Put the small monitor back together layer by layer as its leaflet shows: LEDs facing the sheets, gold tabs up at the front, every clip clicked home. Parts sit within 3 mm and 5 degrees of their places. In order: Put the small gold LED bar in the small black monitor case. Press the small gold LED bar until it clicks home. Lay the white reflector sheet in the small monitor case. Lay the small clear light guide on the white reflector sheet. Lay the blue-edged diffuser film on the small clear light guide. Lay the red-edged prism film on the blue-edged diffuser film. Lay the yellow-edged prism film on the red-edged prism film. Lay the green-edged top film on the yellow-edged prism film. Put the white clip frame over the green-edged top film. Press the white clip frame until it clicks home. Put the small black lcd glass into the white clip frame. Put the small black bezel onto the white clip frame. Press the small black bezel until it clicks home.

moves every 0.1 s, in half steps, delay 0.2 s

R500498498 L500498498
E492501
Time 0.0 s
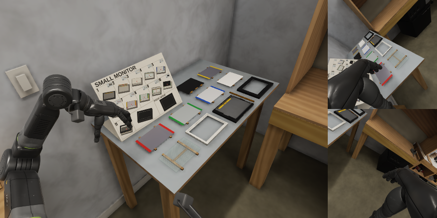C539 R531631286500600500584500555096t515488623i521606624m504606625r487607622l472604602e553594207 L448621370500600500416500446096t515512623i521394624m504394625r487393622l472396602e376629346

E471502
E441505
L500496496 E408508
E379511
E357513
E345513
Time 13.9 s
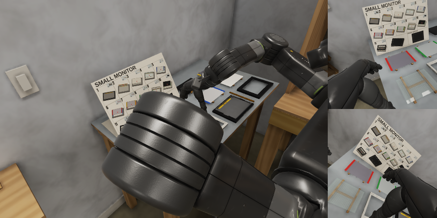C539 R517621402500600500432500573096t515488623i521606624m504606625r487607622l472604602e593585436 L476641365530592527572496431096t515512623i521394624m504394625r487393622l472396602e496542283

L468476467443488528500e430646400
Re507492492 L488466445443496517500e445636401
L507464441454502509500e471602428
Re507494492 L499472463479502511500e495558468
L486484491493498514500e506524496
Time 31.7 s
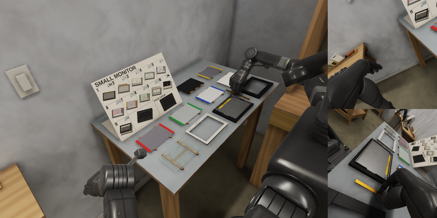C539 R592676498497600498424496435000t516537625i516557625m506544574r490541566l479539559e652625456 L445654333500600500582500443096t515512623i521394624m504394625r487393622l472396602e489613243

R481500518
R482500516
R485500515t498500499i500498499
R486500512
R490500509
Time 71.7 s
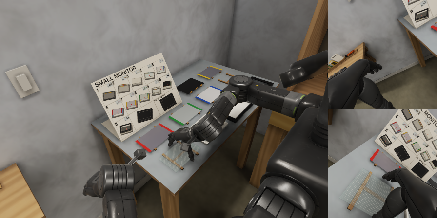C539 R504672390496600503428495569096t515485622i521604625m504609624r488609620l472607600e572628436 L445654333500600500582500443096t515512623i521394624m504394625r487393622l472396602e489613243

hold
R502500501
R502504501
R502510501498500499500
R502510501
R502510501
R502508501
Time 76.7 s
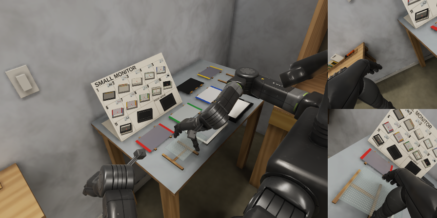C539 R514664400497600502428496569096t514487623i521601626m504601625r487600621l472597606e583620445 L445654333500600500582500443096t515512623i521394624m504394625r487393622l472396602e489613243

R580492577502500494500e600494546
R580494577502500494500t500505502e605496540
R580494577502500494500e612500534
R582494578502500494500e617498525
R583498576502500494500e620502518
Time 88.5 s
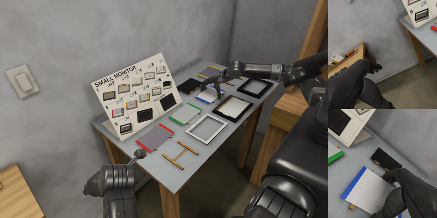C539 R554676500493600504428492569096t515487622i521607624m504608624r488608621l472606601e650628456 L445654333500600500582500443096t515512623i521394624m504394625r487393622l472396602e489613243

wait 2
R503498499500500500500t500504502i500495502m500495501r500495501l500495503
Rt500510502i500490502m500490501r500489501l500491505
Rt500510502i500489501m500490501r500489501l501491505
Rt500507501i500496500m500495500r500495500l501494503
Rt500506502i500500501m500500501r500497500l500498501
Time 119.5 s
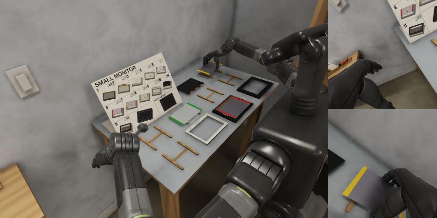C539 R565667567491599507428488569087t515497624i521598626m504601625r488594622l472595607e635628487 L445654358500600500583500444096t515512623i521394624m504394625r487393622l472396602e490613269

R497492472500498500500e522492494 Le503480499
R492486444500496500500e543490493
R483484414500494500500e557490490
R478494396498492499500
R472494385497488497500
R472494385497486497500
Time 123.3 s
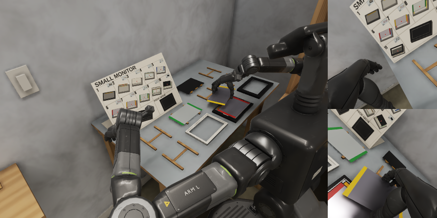C539 R577666484499600501422498562087t515497624i521598626m504601625r488594622l472595607e675628469 L451654398500600500566500425096t515512623i521394624m504394625r487393622l472396602e472610300

B499499470
hold
hold
hold
hold
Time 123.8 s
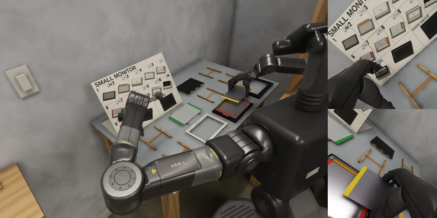C539 R589666485499600501428498569087t515497624i521598626m504601625r488594622l472595607e686628462 L456654411500600500558500419096t515512623i521394624m504394625r487393622l472396602e468610312

hold
hold
hold
R500498496
R495494480
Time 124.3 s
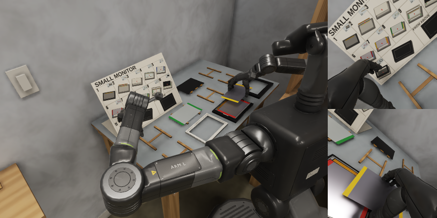C539 R589666485499600501428498569087t515497624i521598626m504601625r488594622l472595607e686628462 L456654411500600500559500419096t515512623i521394624m504394625r487393622l472396602e468611312

R487490457
R478486435
R475488422
R475496424
R478506435498498500500
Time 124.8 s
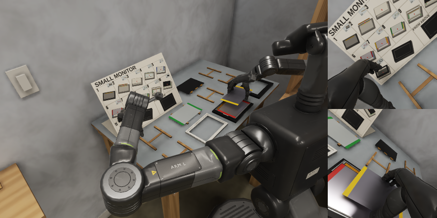C539 R584664472499600502428498569087t515497624i521598626m504601625r488594622l472595607e682628464 L456654411500600500559500419096t515512623i521394624m504394625r487393622l472396602e468611312

R485516455
R494520474
R499516488
hold
hold
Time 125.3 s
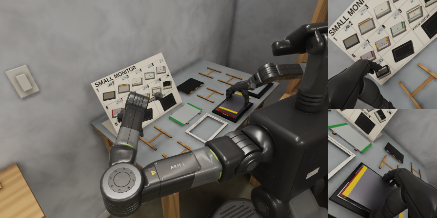C539 R581667463499600501427499569087t515497624i521598626m504601625r488594622l472595607e676630466 L456654411500600500559500419096t515512623i521394624m504394625r487393622l472396602e468611312

hold
R502508500
R502518500
R502520500
R502514500
R502506502
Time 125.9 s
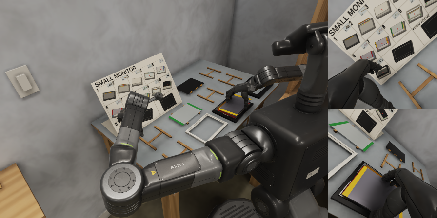C539 R581670463499600501427499569087t515497624i521598626m504601625r488594622l472595607e677632466 L456654411500600500559500419096t515512623i521394624m504394625r487393622l472396602e468611312

R502504500
R498502500
R496500498
R494498498
R496498498
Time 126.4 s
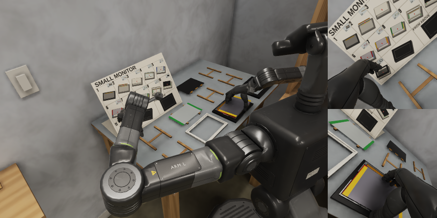C539 R581671463499600501427499569087t515497624i521598626m504601625r488594622l472595607e676633466 L456654411500600500559500419096t515512623i521394624m504394625r487393622l472396602e468611312

R498498500
Rt500503500m500498500
Rt500501500m500499500
Rt500499500i500501500m500501500r500501500
Rt500499500i500502500m500502500r500502500l500501499
Rt500498500i500503500m500502500r500503500l500502499
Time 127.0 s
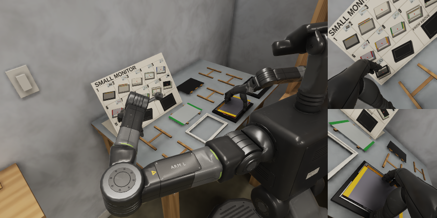C539 R580671463499600501427499569088t515496624i521598626m503601625r488594622l472595607e675633467 L456654411500600500559500419096t515512623i521394624m504394625r487393622l472396602e468611312

Rt500495500i500504500m500504500r500506500l500505498
Rt500495500m500502500r500507500l499507497
Rm501499500l499506497
hold
R502494500r500501500
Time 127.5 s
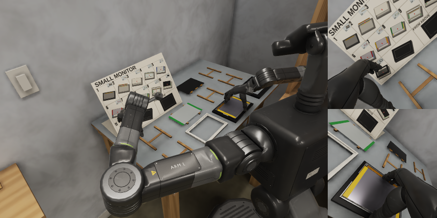C539 R580671463499600501427499569096t515491624i521601626m504604625r487603622l472601604e675633467 L456654411500600500559500419096t515512623i521394624m504394625r487393622l472396602e468611312

R502488500
R502482500e496484502
R502476498t500498499i500504498m500502500r500502500l500503498
R502472500
R502472500r500502500
R502480500
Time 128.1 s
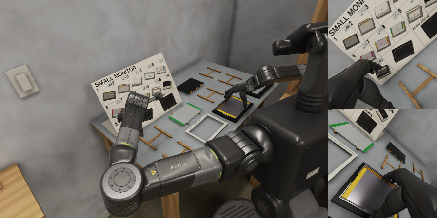C539 R580668463499600501427499569096t515490624i521601626m504604625r487605622l472601604e675630467 L456654411500600500559500419096t515512623i521394624m504394625r487393622l472396602e468610312

hold
hold
hold
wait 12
R476492497t500498500i501506498m500502500r500501499l499505497
R446486495502502500500m500503500r500502499
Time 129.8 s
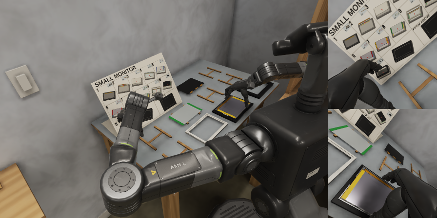C539 R580665463499600501427499569096t515489623i521601626m504605625r487606622l473601604e674629467 L456654411500600500559500419096t515512623i521394624m504394625r487393622l472396602e468610312

R412484493
R394490492502500502500i500503499e380496527
R382494491e377496521
R384498491504500504500e379498511
R384502491504500504500e382502501
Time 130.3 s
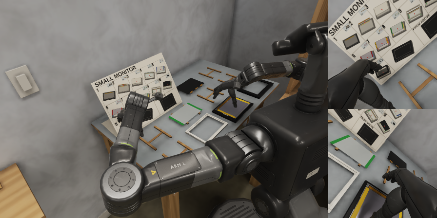C539 R559662461498600501428498569096t515487623i521606624m504608625r487608621l472603603e650628473 L456654411500600500559500419096t515512623i521394624m504394625r487393622l472396602e468610312

R386506491504500504500e388504491
R384508491504500506500e391504483
R386514489
R398522492
R414526493502500504500
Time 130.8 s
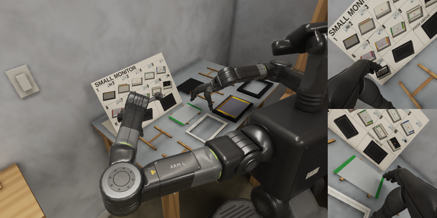C539 R526665458496600504428494569096t515487623i521607624m504608625r487608621l472603603e622629471 L456654411500600500559500419096t515512623i521394624m504394625r487393622l472396602e468610312

R440530496
R466530498
R488518499
R498506500
hold
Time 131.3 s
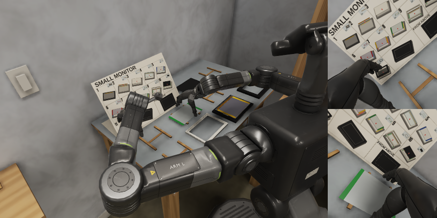C539 R515671458494600504428493569096t515487623i521607624m504608625r487608621l472603603e611633466 L456654411500600500559500419096t515512623i521394624m504394625r487393622l472396602e468610312

hold
hold
hold
R504498498
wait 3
R502500500
R502504500
R502508500
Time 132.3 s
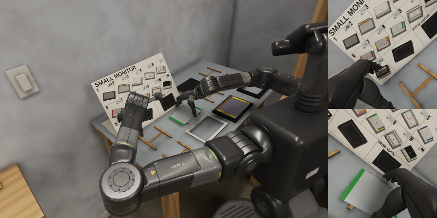C539 R515672458494600504428493569096t515487623i521607624m504608625r487608621l472603603e611633466 L456654411500600500559500419096t515512623i521394624m504394625r487393622l472396602e468610312

R502508500502500502500
R502508500
R502508498
R502508498
R502506498
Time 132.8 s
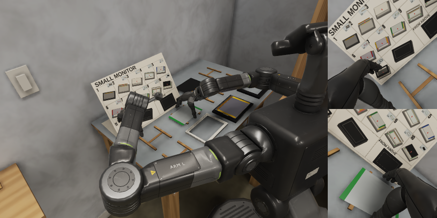C539 R515674458493600505428492569096t515487623i521607624m504608625r487608621l472603603e611635466 L456654411500600500559500419096t515512623i521394624m504394625r487393622l472396602e468610312

R502504498
R502502500
hold
R502500500
R502502498t501500500
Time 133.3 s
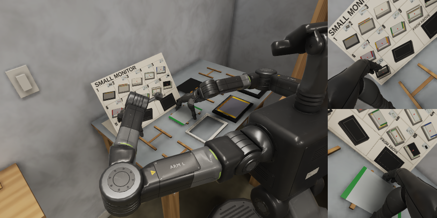C539 R515676458493600505428492569096t515487623i521607624m504608625r487608621l472603603e611636465 L456654411500600500559500419096t515512623i521394624m504394625r487393622l472396602e468610312

hold
R502496500
R502496500
hold
hold
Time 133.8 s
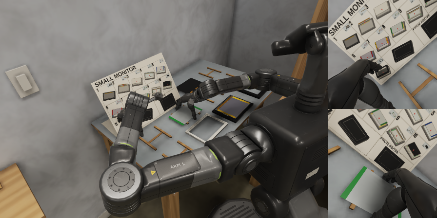C539 R515676458494600505428492569096t515486622i521607624m504608625r487608621l472603603e611636465 L456654411500600500559500419096t515512623i521394624m504394625r487393622l472396602e468610312

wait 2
R504498498t500504501i500496501m500495500r500497501l500496502
Rt500510502i500490501m500490500r500491501l500495503
Rt500511502i500490501m500489500r500489501l500495503
Rt500509501m500494500r500489500l500496502
Rt500505501i500499500m500500501r500495500
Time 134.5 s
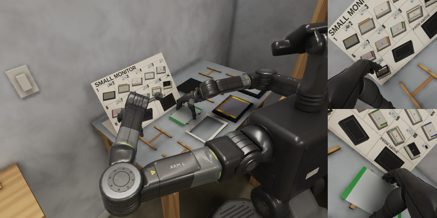C539 R515675458493600505428492569092t515492624i521598625m504599625r487600622l472597606e611636465 L456654411500600500559500419096t515512623i521394624m504394625r487393622l472396602e468610312

Rt500506502i500499501m500500501r500497500l500499500
Rt500507501i500497500m500497500r500498500
Ri500497501r500497500l500499500
Ri500498500
hold
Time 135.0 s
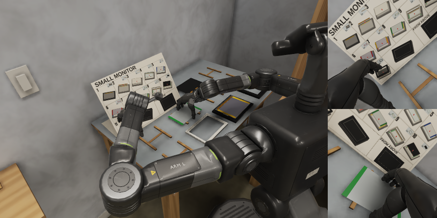C539 R515675458493600505428492569087t515495624i521596625m504599625r487592622l473590609e611636465 L456654411500600500559500419096t515512623i521394624m504394625r487393622l472396602e468610312

hold
R502500500502500502500
R502498500
R502496498504500504500
R502494498504500504500
R504490498
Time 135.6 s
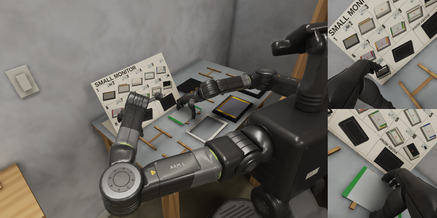C539 R515675458492599506428490569087t515495624i521595625m504599625r487591622l474589609e611636466 L456654411500600500559500419096t515512623i521394624m504394625r487393622l472396602e468610312

R504484500502500502500
R502476500
R502472500
R502466498
R502464498
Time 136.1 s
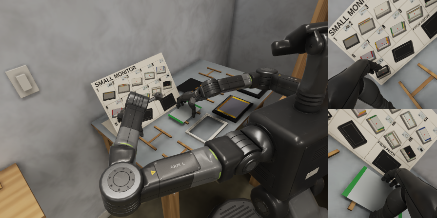C539 R515671458490599508428488568087t515496624i521595625m504600625r487591622l474589609e612634466 L456654411500600500559500419096t515512623i521394624m504394625r487393622l472396602e468610312

R502474498
hold
hold
hold
R528488502
R558480504500500498500
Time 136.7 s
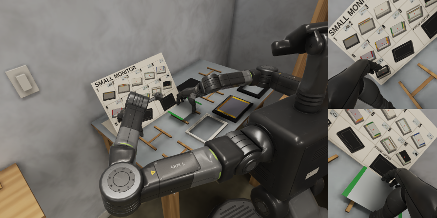C539 R515667458490599508428488569087t515496624i521595625m504600625r487591622l474589609e611632466 L456654411500600500559500419096t515512623i521394624m504394625r487393622l472396602e468610312

R590478507498500498500e571488526
R608482507496500496500e587488525
R618488509496500494500e599492522
R620490509496500494500e603494516
R622496509496500494500e608498511
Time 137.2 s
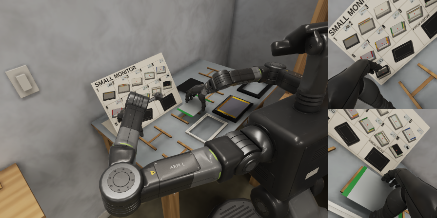C539 R533663459492599507428490569087t515496624i521595625m504600625r487591622l474589609e629630472 L456654411500600500559500419096t515512623i521394624m504394625r487393622l472396602e468610312

R622498509496500494500e614496503
R624502510496498494500
R620504509496498494500
R610510509496500494500
R596514508
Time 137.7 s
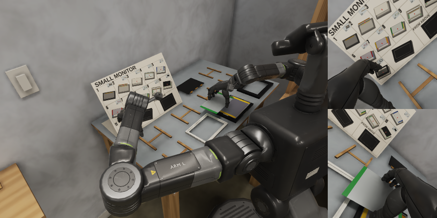C539 R565663462497600504427495568087t515496624i521595625m504600625r487591622l474589609e658630472 L456654411500600500559500419096t515512623i521394624m504394625r487393622l472396602e468610312

R570518506498500496500
R548520503
R522514501
R508506500
hold
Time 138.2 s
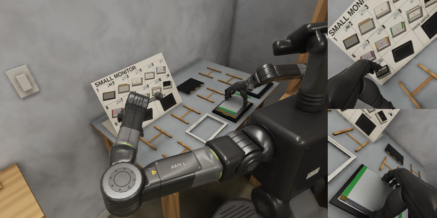C539 R581667464500600503427498568087t515496624i521595625m504600625r487591622l474589609e675631467 L456654411500600500559500419096t515512623i521394624m504394625r487393622l472396602e468610312

hold
hold
hold
R502508500
R502516500
R502518500
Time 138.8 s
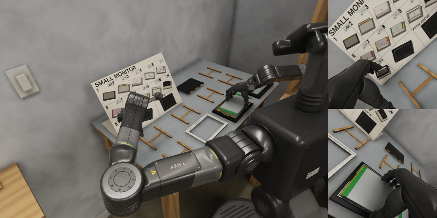C539 R581668464500600502427498568087t515496624i521595625m504600625r487591622l474589609e675631467 L456654411500600500559500419096t515512623i521394624m504394625r487393622l472396602e468610312

R502512500
R502508500
R502504500
R500502500
R496500500
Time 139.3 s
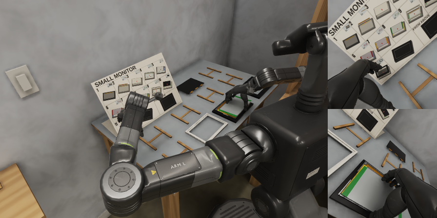C539 R581671464500600502427498568087t515496624i521595625m504600625r487591622l474589609e676633466 L456654411500600500559500419096t515512623i521394624m504394625r487393622l472396602e468610312

R494500498
hold
R498500500
Rl499504499
Rt500503501i500500501m500498500r500502500l499506498
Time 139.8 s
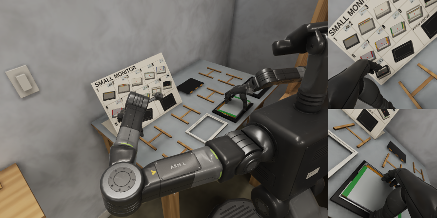C539 R580671464500600502427498569087t515496624i521595625m504600625r487591622l473589609e675634467 L456654411500600500559500419096t515512623i521394624m504394625r487393622l472396602e468610312

Rt500500501i500503500m500499500r500507500l499508497
Rt500497500i500505500m500501500r500509500l499508496
Ri500505499r500507500l500506497
Ri500504500
R502496500i500501500
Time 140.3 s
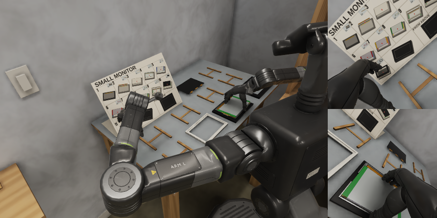C539 R580672464500600502427498568092t515493624i521601625m504601625r487601622l473598606e674634467 L456654411500600500559500419096t515512623i521394624m504394625r487393622l472396602e468610312

R502492500
R502488500
R502482498e502484504
R502476498t500498500i500502500m500502500r500502500l499504498
R502472500r500503500
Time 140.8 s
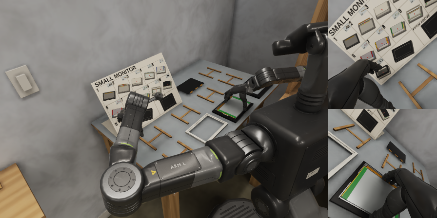C539 R580670464500600502427498568093t515493624i521601625m504601625r487601622l473598605e674632467 L456654411500600500559500419096t515512623i521394624m504394625r487393622l472396602e468610312

R502472500m500502500
R502480500
hold
hold
hold
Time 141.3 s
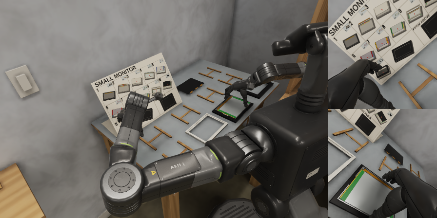C539 R580665463500600502427498568096t515491624i521603625m504603625r487604622l472602604e674629468 L456654411500600500559500419096t515512623i521394624m504394625r487393622l472396602e468610312

hold
hold
R502500500
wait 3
R481494483t500495498i500504498m500505499r500505499l500504497
R456490461t500490495i500510495m500511496r500510496l500509494
R431490442t500486493i500515491m500515492r501510495l500514490
R416494431t501485492i500515491m500514492r500511493
R408500424500500502500t500490494i500509494r500509494e361502518
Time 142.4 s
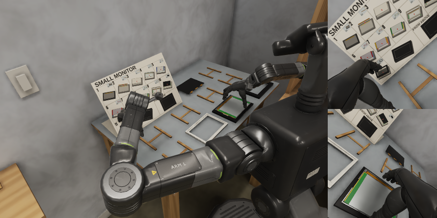C539 R574664459500600502427498568096t515484621i521610622m504611622r487611620l472607601e662630471 L456654411500600500559500419096t515512623i521394624m504394625r487393622l472396602e468610312

R407506422r500507495l499505496e359502507
R411512422e362504494
R412518425498500500500
R422522431
R433530442
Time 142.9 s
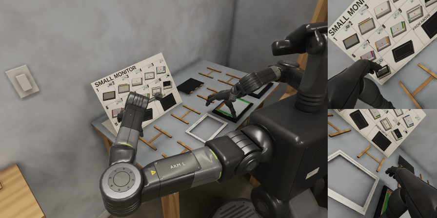C539 R549666438500600502427498568096t515472614i521621614m504622616r488622612l471618591e627631471 L456654411500600500559500419096t515512623i521394624m504394625r487393622l472396602e468610312

R456534459
R475532476
R491520491
R498508498
hold
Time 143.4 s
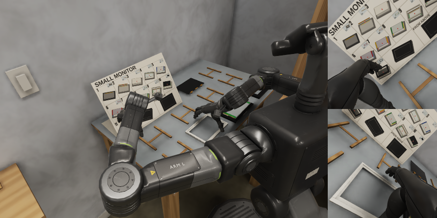C539 R539673429500600501427499568096t515472614i521621614m504622616r488622612l471618591e613636466 L456654411500600500559500419096t515512623i521394624m504394625r487393622l472396602e468610312

hold
hold
R502500500500500502500
R502504500
R502510500
R502510500
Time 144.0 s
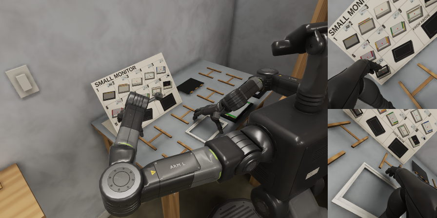C539 R538674429499600501427498568096t515472614i521621614m504622616r488622612l471618591e614637466 L456654411500600500559500419096t515512623i521394624m504394625r487393622l472396602e468610312

R502510500
R502510500498498500500
R502510500
R504508500
R504506500
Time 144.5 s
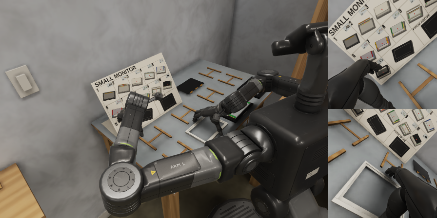C539 R538677429499600500426499568096t515472614i521621614m504622616r488622612l471618591e615638466 L456654411500600500559500419096t515512623i521394624m504394625r487393622l472396602e468610312

R502504500
R502502500e496496500
R502502500e496494500
hold
R502498500
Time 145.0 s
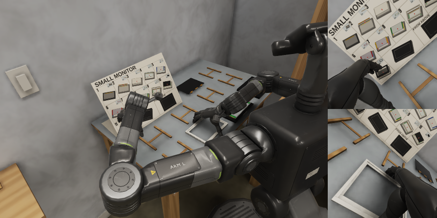C539 R538679429499600500427499568096t515472614i521621614m504622616r488622612l471618591e615638466 L456654411500600500559500419096t515512623i521394624m504394625r487393622l472396602e468610312

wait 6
R502498498
Rt500503501i500497502m500496502r500497502l500498502
Rt500507504i500492506m500490506r500492506l501493506
Rt500510506i500495504m500495503r500494505l501494505
Rt500505502i500498500m500497501r500495504l500495504
